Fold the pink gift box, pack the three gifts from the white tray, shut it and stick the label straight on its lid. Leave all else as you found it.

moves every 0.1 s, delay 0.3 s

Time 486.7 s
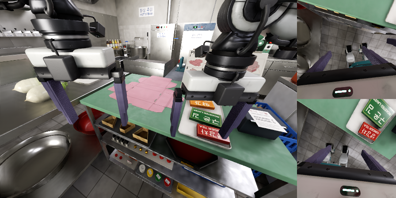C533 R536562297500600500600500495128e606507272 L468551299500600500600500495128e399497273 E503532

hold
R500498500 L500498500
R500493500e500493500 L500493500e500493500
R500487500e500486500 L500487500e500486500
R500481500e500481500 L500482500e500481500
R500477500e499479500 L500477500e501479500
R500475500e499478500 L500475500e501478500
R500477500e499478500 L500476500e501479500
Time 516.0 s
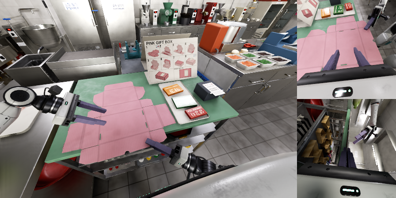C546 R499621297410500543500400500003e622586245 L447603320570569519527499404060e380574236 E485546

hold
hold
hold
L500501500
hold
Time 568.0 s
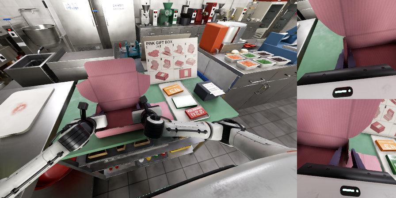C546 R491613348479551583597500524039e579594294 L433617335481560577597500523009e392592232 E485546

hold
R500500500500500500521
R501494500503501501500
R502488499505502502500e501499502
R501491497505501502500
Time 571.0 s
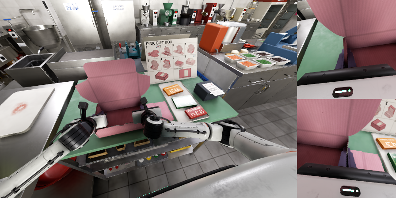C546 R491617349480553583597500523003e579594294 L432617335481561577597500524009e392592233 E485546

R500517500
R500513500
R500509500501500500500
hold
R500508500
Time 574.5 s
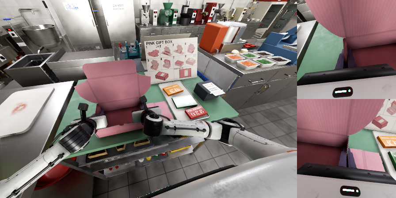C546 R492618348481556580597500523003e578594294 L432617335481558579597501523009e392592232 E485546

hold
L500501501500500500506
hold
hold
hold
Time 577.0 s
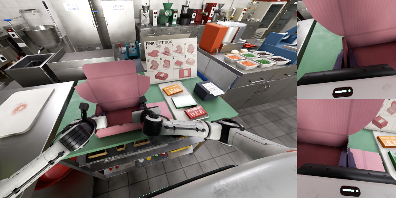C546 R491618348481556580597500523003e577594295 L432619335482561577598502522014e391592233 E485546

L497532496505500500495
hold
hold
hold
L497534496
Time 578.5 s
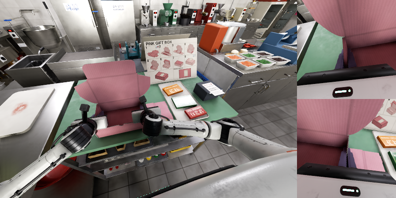C546 R491618348481556580597500523003e577594295 L432618336480558579598503522010e392593232 E485546

hold
hold
R499502502500500500500
hold
hold
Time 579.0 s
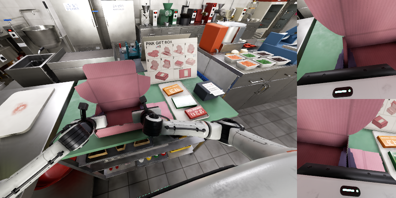C546 R491618348481556580597500523003e578594295 L432619335482561577597500523009e391593232 E485546

hold
hold
hold
hold
hold
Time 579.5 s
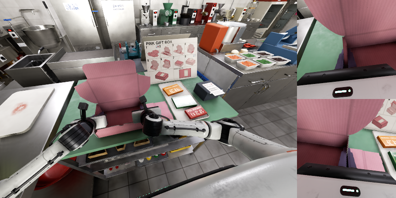C546 R491618348481556580597500523003e578594294 L432619335482562577597500523009e391593232 E485546

R499501501500500500527 L496525497504500501500
R499499501 L496521497
R500488498502500501500 L496518497503500501500
R502475494 L496514497502500501500
R503468491498500502500 L496510498
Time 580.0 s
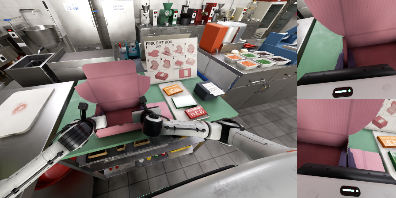C546 R491618348481556580597500523003e578594294 L432619335482562577597500522009e391592232 E485546

R504467490494499503500e499490510 L497508498501500501500
R505467487491499504500e498489511 L497507498
R505469487490500505500e496491509 L497507498
R502482492494500503500
R500495498
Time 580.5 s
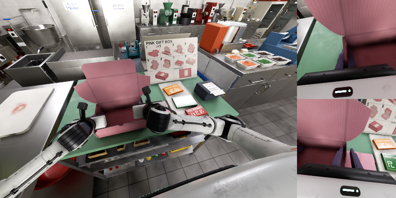C546 R494602343478559578597505524030e578591297 L432618334482562576597500523009e392592232 E485546

R500501500
hold
R503502502498500502500
R520502509491498511500 L498505499
R539502515485497520500 L498503499
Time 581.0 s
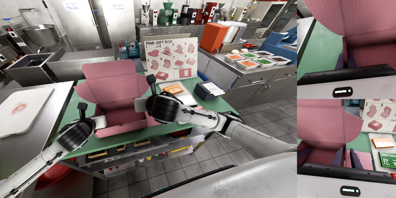C546 R495596340476564573597510523030e577589299 L432619334482562576597500523009e392592231 E485546

R549501517483496524500 L498502499
R548500517484496523500
R548502518487496520500 L498501500503500497500
R548505520491496516500 L498500500503501493500
R548508522493497514500 L498499500503501492500
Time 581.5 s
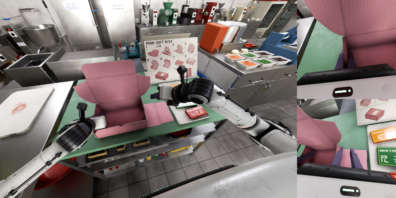C546 R512596346453568557588543521030e603585287 L432619334482562576597500523009e391592231 E485546

R544512521494498512500 L498498500504500491500
R527526514498499498500 L499498500503500491500
R506540505503499485500 L499497500502500492500
R479533496503500487500 L498498500501500495500
R459517490501500495536
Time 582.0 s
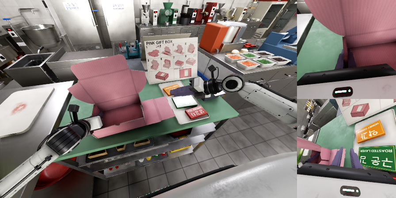C546 R538601357434561544573567517030e627567269 L431618334491560579597486522009e388591226 E485546

R452503488 L500500500500500499500
R454494489
R466482493
R480473498
R490480500502502503500 L501501500500500503500
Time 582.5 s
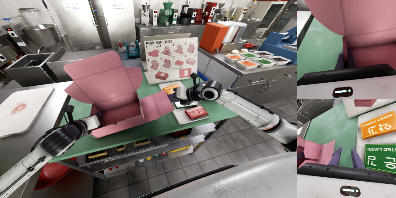C546 R522612354443569545581555520050e618578275 L431617334494560580596480522009e387590223 E485546

R494491499503504507500 L501502500499500507500
R492495498504504508500 L501503500498500508500
R488494497505505508500 L501503500498500508500
R483494496506506508500 L500503500498499508500
R479494495506506507500 L500504500498499508500
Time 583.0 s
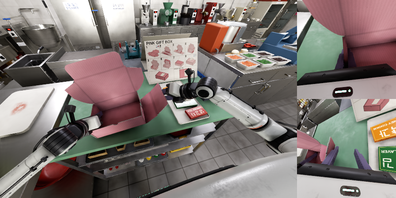C546 R513603353441564549578559518065e612583280 L431617334492560580596484521009e388591224 E485546

R474497493506505505500 L500505500497499509500
R469500492506505504500 L500505500498499509500
R464502491505504501500
R462502491503502498500
R467507490503500496500
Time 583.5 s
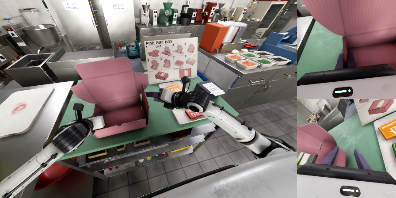C546 R501601350440550562573566517065e604594274 L432618334484562577598497522009e390592229 E485546

R480517494503501493494
R490518498504501490500 L502502501
R496515501505502487490
R496514502504500485500
R496515501502498482493
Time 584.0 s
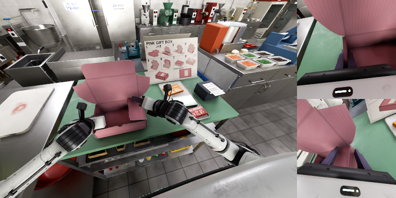C546 R486604346446548569578560519066e586605274 L431619334482562576597501523009e392592231 E485546

R497516501500498479500e482493521
R497518500499498478496e479492522
R499520500499498477500
R500520500499498476495
R504517501499498477497
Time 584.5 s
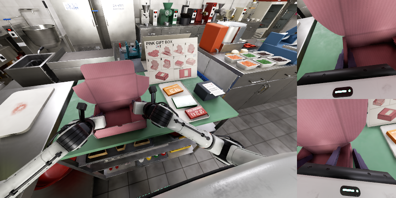C546 R486610348465558574593529521048e576605280 L431619334481562576597501524009e392593231 E485546

R506515502500499480487
R509508503500499487500
R510504503499499494473
R510501503
R509500503500501499462 L499502500502500501500
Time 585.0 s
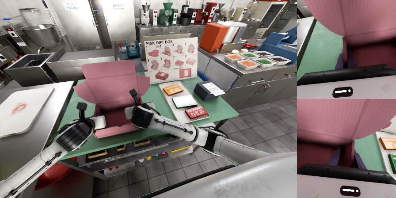C546 R487617348489566574597491523045e564601288 L432619334482562576597500523009e392593231 E485546

R507502503
R503503501500501499500
R500503501500501504500 L500502501
R499503501500502508500
R499502501500502506500
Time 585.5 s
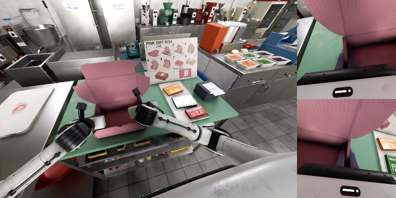C546 R491616348487567573596491525012e567600289 L432619334483562576598500522009e391592231 E485546

R500501500
hold
hold
R500502501504499501500e509500498
R499503501508499502510
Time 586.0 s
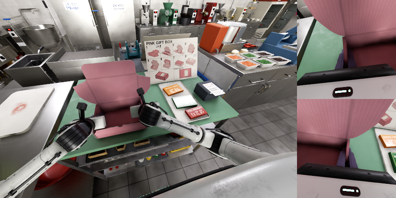C546 R491617348483566573597500522009e570602286 L432619334482562576597501522009e392592231 E485546

R499508501509499503504
R500513500507499502500
R500518498505499501500
R500521498504499501500
R500522498
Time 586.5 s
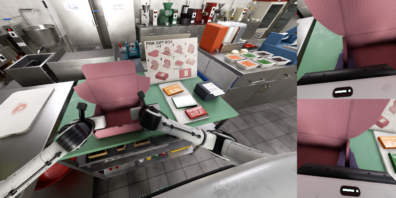C546 R490616349482560578597500522009e572602286 L432619334482562576597501522009e392593231 E485546

R501524497
hold
hold
hold
R501515501507500501495
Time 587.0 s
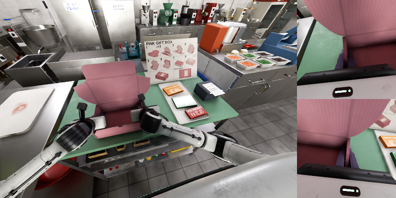C546 R490619349481560578597501523013e573603284 L432619334482562576597501522009e392593231 E485546

R502511501
R500507501506499501500
R500502501505499501500
R500499501504499501497
R500498501
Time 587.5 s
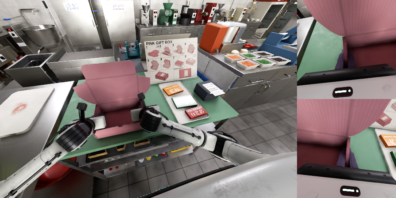C546 R490619349482562577597500523010e572603284 L432619334482562576597501523009e392593231 E485546

hold
hold
hold
L500501501500500500500
hold
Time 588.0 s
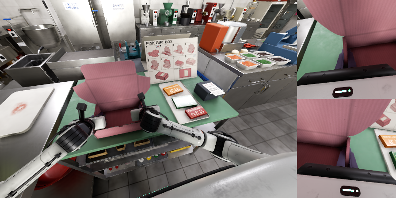C546 R491618348482561577597500523009e572603284 L432618334482561577597501522009e392593231 E485546

hold
L500501500
L500500500
hold
hold
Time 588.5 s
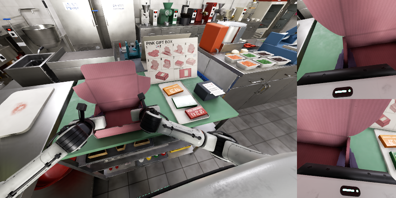C546 R491618348482561577597500523009e572603284 L432618334482561577597501522009e392593230 E485546

hold
R499500501502499501521 L500501501500500500521
hold
hold
hold
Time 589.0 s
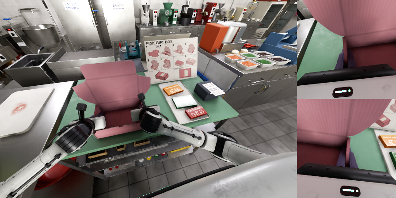C546 R491618348482561577597500523009e572603284 L432618334482561577597501522009e392593230 E485546

R500502500502499500522 L500501500500500500520
R500489492498500499500 L502490495498500500500
R500470480491501498500 L506472486494500499500
R500461479490501498500 L507466484493501498500
R500470485493501498500 L505474488494501499500
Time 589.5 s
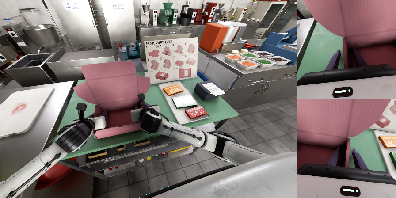C546 R491618348482560578597500523050e573603284 L432618333482562576597501522050e392593230 E485546

R500478492495501499500 L502481493496500499500
R501479494496500499500e485491512 L502482494497500499500
R499478493496499499500e495478525 L502481494497500499500
R502478494495500500510e515449548 L501479494496500499510
R515479497492501499500e530433552 L498475494495501499500
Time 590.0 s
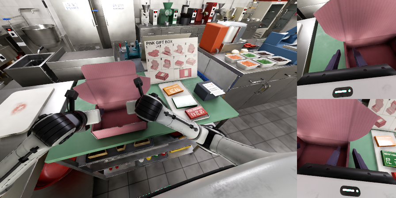C546 R490602340484571569598500522050e561600289 L434603327484569570598500522050e391589237 E485546

R525479499490501498500e532441537 L496471494495502498500e495482517
R531482500488500499500e536454520 L492473495495507496500e482474504
R542491505485499500500e554459507 L483481499496517492500e467475473
R553499509482499500540e567457495 L475487502498525488500
R557503508482499499540e565465485 L471490502499528486500
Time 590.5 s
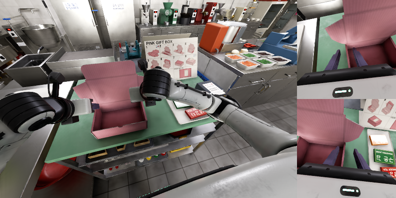C546 R497590338486579559598501522060e569575309 L434589323489575565598499518060e391583245 E485546

R558504505482499498540e553479479 L470489503500528486520
R559505500482497495528e539487479 L472489505501527487500
R560506495482495492500e534482480 L477490507504527488500
R560507493482495491500e528482482 L486492508510527490500
R559510493484496492500e523489482 L494494510515526492500
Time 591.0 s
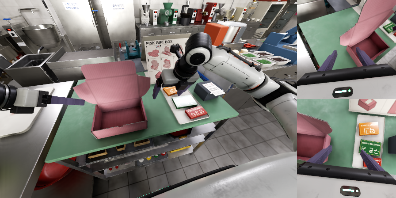C546 R527589341487594531597506523128e601557306 L419582325535574556593477472080e376572227 E485546

R555519494487497493500 L497496511516525494500
R549530495491498495500 L497496512517525494500
R541540497 L497496512517525494500
R530538498499500499500 L497496511516523494500
R514521499 L497497509513520495500
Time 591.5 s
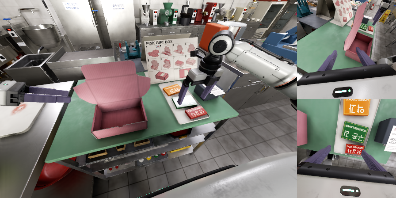C546 R558597337498600502595501530128e616550294 L413578330573554543562475426080e379574233 E485546

R503505500 L497498508511517496500
L497499506509513497500
R500500500 L499499503505507499500
hold
hold
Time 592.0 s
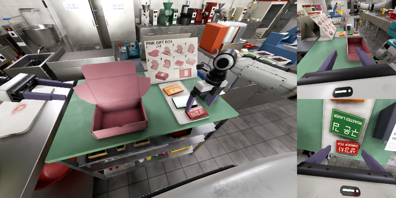C546 R569609336500600500595500530128e623551285 L412576335591535521525493404080e387567255 E485546

hold
hold
hold
R500499500
hold
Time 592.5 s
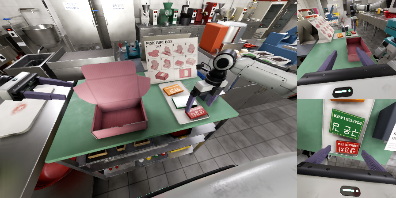C546 R569609337500600500595500530128e623551285 L412576335592535519522496402080e389563259 E485546

hold
R502508499500499500500 L520502505500500499490
R505517499500498500500 L542503510500500499460
R505521499500498500500 L551503512500500499460
R502519500 L549501511500500499460
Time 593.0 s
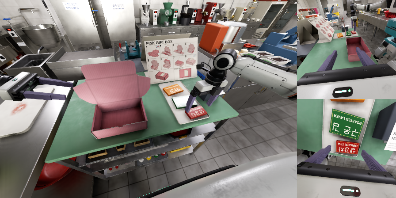C546 R569609337500600500595500530128e623551286 L412576335592535519522495403080e389563259 E485546

R500514500 L548501511500500500479
R500509500 L546500510500500500460
L533500505503500500500
R500501500 L518500499505500501500
L507500498
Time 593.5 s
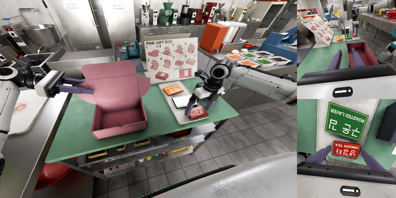C546 R570618336500600500595500532128e624552284 L440577342592534519522495403030e396575259 E485546

L501500499501500500500
hold
R500500500500500500473
hold
hold
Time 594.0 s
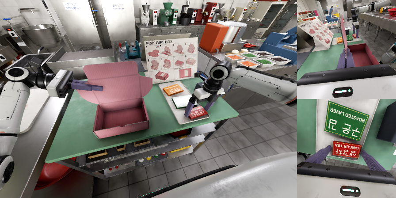C546 R570619336500600500595500532128e624553284 L447577342592534520522500402003e399579258 E485546

hold
hold
hold
hold
hold
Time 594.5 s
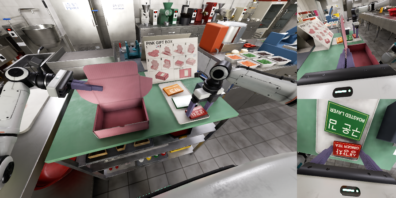C546 R570619336500600500595500532108e624553284 L447577342592534520522500402003e399579258 E485546

R500500500500500500490
hold
hold
hold
hold
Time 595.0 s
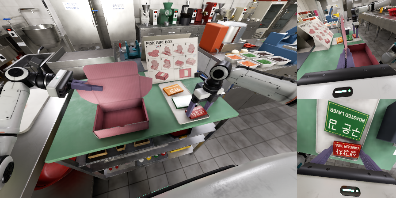C546 R570619336500600500595500532108e624553284 L447577342592534520522500402003e399579258 E485546

hold
hold
hold
hold
hold
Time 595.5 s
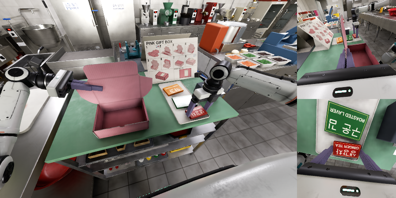C546 R570619336500600500595500532108e624553284 L447577342592534520522500402003e399579258 E485546

L500499499
hold
hold
hold
R497477500
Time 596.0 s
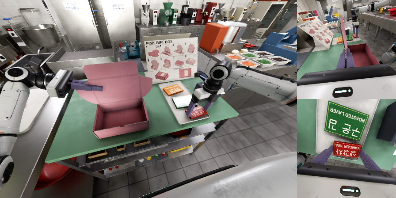C546 R570619336500600500595500532108e624553284 L447577341592534520522500402003e398579258 E485546

R491455500
R476453498 L500500500
R461463497
R453471498e472497533
R450477498500501500500e468487534
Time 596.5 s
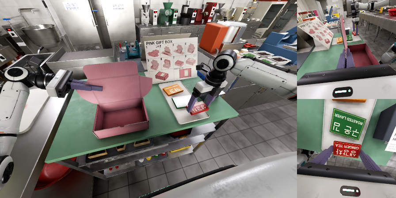C546 R567607336500600500595500532108e623551285 L447577342592534520522500402003e398579258 E485546

R447484497500502500500e468483531
R445492497500503501500e464485529
R445498497500503501500e463483526
R445500497500503501500e458490524
R444500497500504501500e456497521
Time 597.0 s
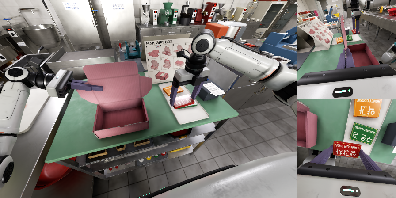C546 R540594335501600500595499530108e607547303 L447577342592534520522500402003e399579258 E485546

R444501497500504501500e453500518
R445502497501503501500e451498515
R445501495501502501500 Le497499499
R445500493
R445500492
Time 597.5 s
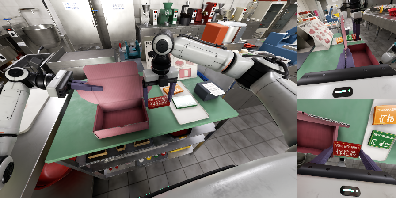C546 R510594333501600499597500523108e583543315 L447577342592534520522500402003e399579258 E485546

R445503491
R447505492
R455518493
R465533494
R481545497
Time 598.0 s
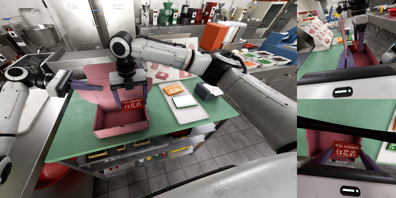C546 R479595329501600499598499522108e555541319 L447577342592534520522500402003e398578258 E485546

R494550500
R500537501
R501519500
R501508500
R501505500
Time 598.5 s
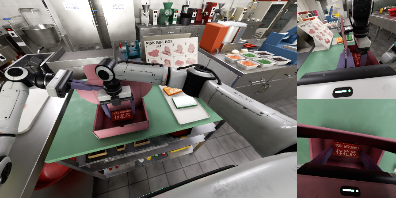C546 R467615327500600500598500522108e540550316 L447577342592534520522500402003e398578258 E485546

hold
hold
hold
R500500500500500500514
hold
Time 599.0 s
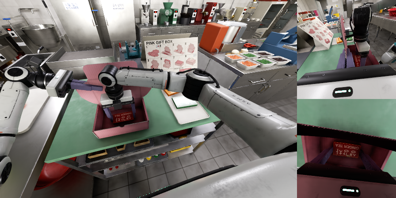C546 R467619327500600500598500522108e541553315 L447577342592534520522500402003e398578258 E485546

hold
hold
hold
hold
R500486500e500489502
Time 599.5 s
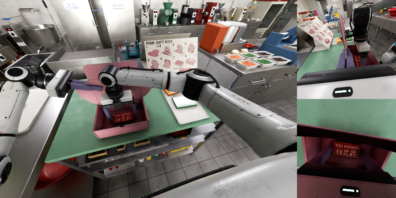C546 R467619327500600500598500522121e541553315 L447577342592534520522500402003e398578258 E485546

R500461499
R507446499
R519448501
R535463506
R549482510
